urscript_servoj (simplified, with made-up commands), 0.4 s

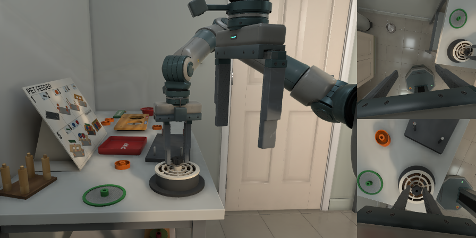R joints -45 137 40 107 -63 68 -39, 571 -316 80, 0 0 -100, -99 11 0, 43. L joints 119 13 -90 85 -62 98 -105, 562 -12 248, 0 0 -100, 0 -100 0, 128. Torso joints 544. Camera 816 370 366, -33 -92 -22, -94 34 1
right: servoj([-0.7884, 2.3881, 0.7022, 1.8708, -1.1003, 1.1880, -0.6771])
right: rq_move(170)
left: servoj([2.0785, 0.2202, -1.5738, 1.4892, -1.0844, 1.7133, -1.8372])
left: rq_move(0)
set_torso([0.544])

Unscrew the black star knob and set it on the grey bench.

right: servoj([-0.7000, 2.4825, 0.5328, 1.8690, -0.9876, 1.0691, 0.2943])
left: servoj([2.0796, 0.2198, -1.5731, 1.4871, -1.0835, 1.7147, -1.8382])
set_torso([0.543])
